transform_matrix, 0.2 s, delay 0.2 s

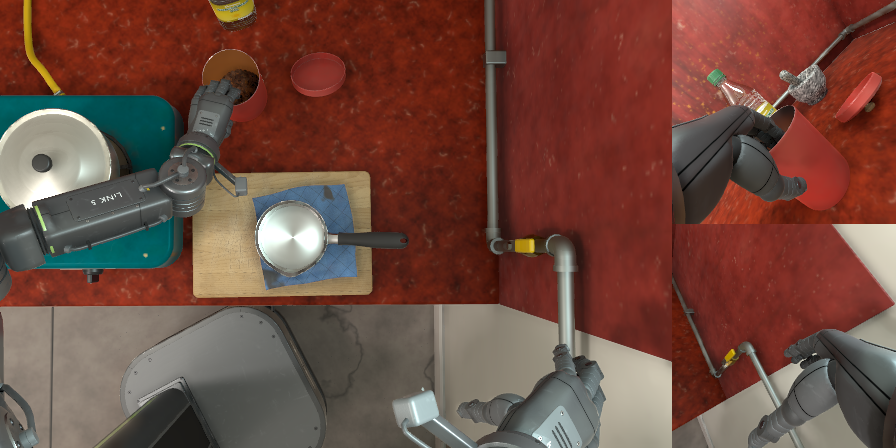R 514 55 1197, 0 0 -100, 100 0 0, 81, tips 13 -10 103, 18 89 104, 3 90 105, -11 90 102, -24 88 86. L 386 521 734, 24 27 -93, -61 -71 -36, 36, tips 13 -15 105, 18 -64 105, 3 -64 105, -11 -64 102, -23 -66 92. Camera 424 236 1700, 3 3 -100, 88 -47 1
right matrix: 0.000 1.000 -0.002 0.514 1.000 0.000 -0.002 0.055 -0.002 -0.002 -1.000 1.197; gripper: 0.081; thumb: 0.013 -0.010 0.103; index: 0.018 0.089 0.104; middle: 0.003 0.090 0.105; ring: -0.011 0.090 0.102; little: -0.024 0.088 0.086
left matrix: 0.755 -0.612 0.235 0.386 -0.655 -0.706 0.268 0.521 0.002 -0.357 -0.934 0.734; gripper: 0.036; thumb: 0.013 -0.015 0.105; index: 0.018 -0.064 0.105; middle: 0.003 -0.064 0.105; ring: -0.011 -0.064 0.102; little: -0.023 -0.066 0.092

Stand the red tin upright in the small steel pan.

right matrix: -0.001 1.000 -0.002 0.513 1.000 0.001 -0.001 0.055 -0.001 -0.002 -1.000 1.197
left matrix: 0.756 -0.611 0.235 0.386 -0.655 -0.707 0.268 0.521 0.003 -0.356 -0.934 0.734; gripper: 0.023; thumb: 0.013 -0.023 0.105; index: 0.018 -0.056 0.105; middle: 0.003 -0.058 0.105; ring: -0.010 -0.055 0.103; little: -0.024 -0.066 0.092
